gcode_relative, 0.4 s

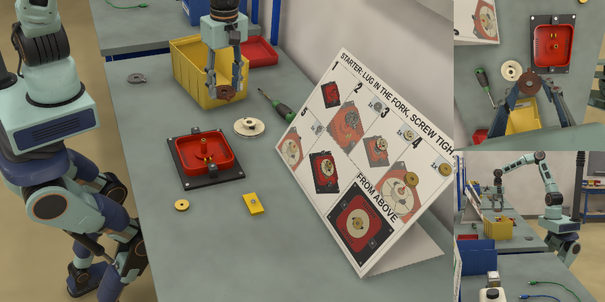R 378 -278 147, 0 0 -100, -100 3 0, 56. Base. Camera -156 -1090 729, 43 65 -63, 83 -55 0

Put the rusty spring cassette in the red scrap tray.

G91 G1 X73.1 Y47.8 Z30.3 A-0.1 B0.3 C-0.5 S49.5
